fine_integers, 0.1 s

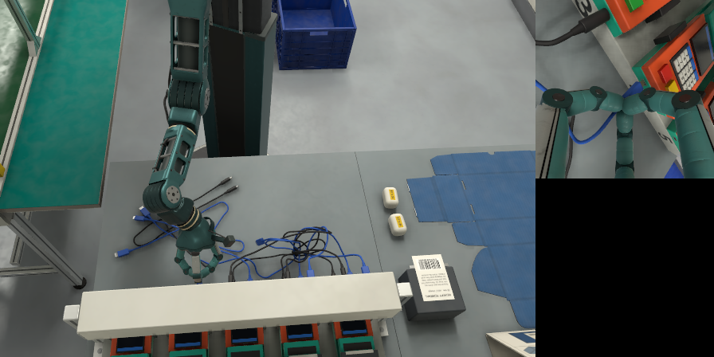R 558 192 54, 57 27 -78, 72 -62 32, 1, tips 0 -10 137, 5 3 135, -9 5 137. Base. Camera 838 427 1086, -50 -15 -85, -35 94 4
55824,19154,5364,25997,13627,10415,84,0,-985,13704,495,286,13477,-918,530,13701,0,0,0

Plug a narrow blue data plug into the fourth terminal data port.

56126,19006,4994,25997,13616,10421,0,0,-288,13212,-60,-67,13023,-124,34,13095,1,0,0
